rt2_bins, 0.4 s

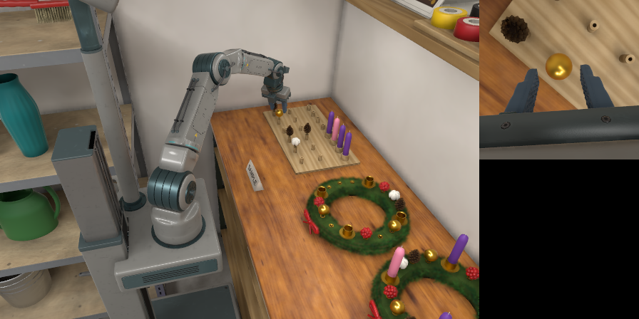R 543 523 98, 24 24 -94, 72 -70 0, 48. Base. Camera 85 -814 909, 16 78 -61, 97 -22 -2

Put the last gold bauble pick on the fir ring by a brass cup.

0 133 134 108 128 128 128 145 128 128 128
